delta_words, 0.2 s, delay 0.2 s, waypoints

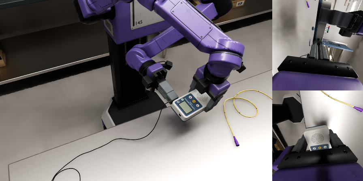R 210 582 496, -9 99 14, 53 16 -83, 70. L 115 575 493, 53 16 -83, 8 -99 -14, 7. Camera 691, -1 74 68, 100 1 0

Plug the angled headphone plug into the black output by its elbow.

R left 1 cw 1 close 10 L left 2 away 4 cw 1 close 7
